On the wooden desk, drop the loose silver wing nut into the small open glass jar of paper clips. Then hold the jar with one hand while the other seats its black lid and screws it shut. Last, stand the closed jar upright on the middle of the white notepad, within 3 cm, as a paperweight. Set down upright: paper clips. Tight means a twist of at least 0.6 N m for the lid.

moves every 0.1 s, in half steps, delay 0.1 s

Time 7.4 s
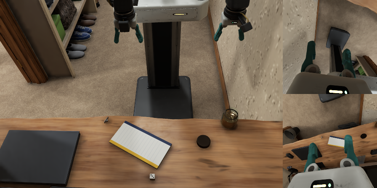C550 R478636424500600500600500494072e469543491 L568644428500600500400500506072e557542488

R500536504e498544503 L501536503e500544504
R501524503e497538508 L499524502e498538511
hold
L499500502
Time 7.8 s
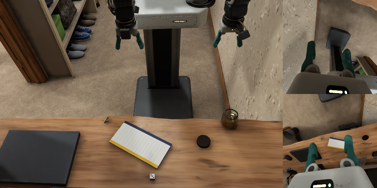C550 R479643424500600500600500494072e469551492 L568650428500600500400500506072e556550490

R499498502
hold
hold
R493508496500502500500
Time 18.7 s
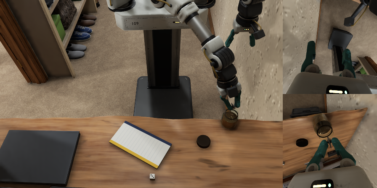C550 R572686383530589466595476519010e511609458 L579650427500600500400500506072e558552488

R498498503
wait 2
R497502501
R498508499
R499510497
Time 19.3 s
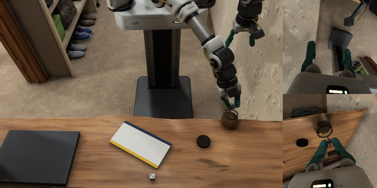C550 R572686383530589466595476519010e511609458 L579650428500600500400500506072e558552488

R499510497498500499518
R498506499
hold
R496498502500500500500
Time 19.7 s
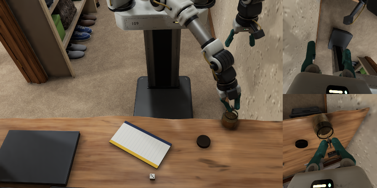C550 R572689382530589465595476519010e511612457 L579650428500600500400500506072e558552488

hold
hold
hold
hold
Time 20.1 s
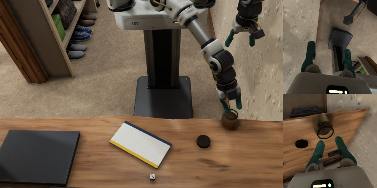C550 R572689382530589465595476519028e511612457 L579650428500600500400500506072e558552488

hold
R494492506501504498500
R487486509502508497505
R480480513505518492500
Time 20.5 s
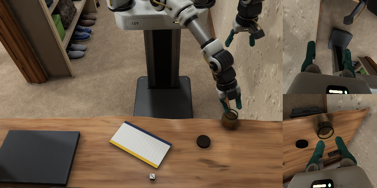C550 R571688382530589466595475518028e511611458 L579650428500600500400500506072e558552488

R469478519509528486500
R461480525511542479500
R453486530513552472505
R452492531514556466500
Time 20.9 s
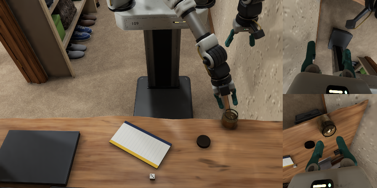C550 R566685386531588464594466499033e510599459 L579650428500600500400500506072e558552488

R455498531515558462506
R459506528517556458500
R464510527516554456507
R472514525517552454500 L498498499
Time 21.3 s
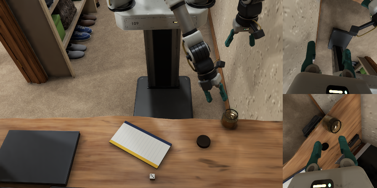C550 R557685392538583459574446460044e503588459 L579650428500600500400500506072e558552488

R478514524518550452507 L496500495
R484516521520548449500 L494504480
R492514516520544446506 L491510459
R500514512521542445500 L488516433
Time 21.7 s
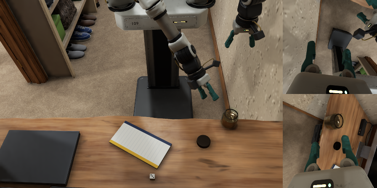C550 R553688397548574453534435432058e483591447 L579650426500600500400500506072e559552486

R503514507520538446500 L486518420
R502508504512526463500e448564481 L490514441
Re499510497
R501498503500500496500e529474506 L497498501
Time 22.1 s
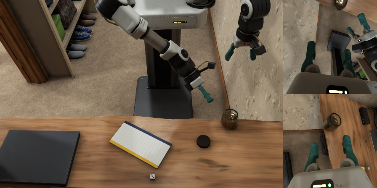C550 R553691398558563448494439421064e466606440 L577654412500600501400500506072e560556474

R500500504501500498507e539468510
R501504503507510485500e515496502 L494504475
R506512501514524466500 L487516430
R510518499520532449500 L476528402
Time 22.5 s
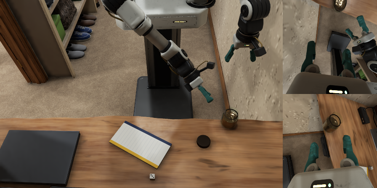C550 R553691398560560447489441420070e471602441 L576654410500600500400500506072e560557472

R512518496521536440500 L468536397498500499500
R516516493519536439500 L459544408496500500500
R520516491518534438500 L451552420
R522514488516532441500 L443560429493502500500
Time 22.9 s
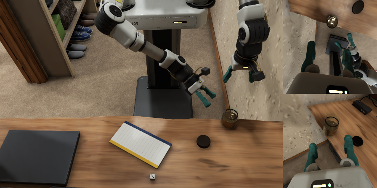C550 R556695397566545440452465420071e461623439 L571662390500600500400500506072e560567457

R521514485512528446500e499610532 L435568433491502499500
R517512487509522456500e510584530 L432572436
R511508490505516470500 L432570436493500500500
R505504496502508482500 L437572439493502500500
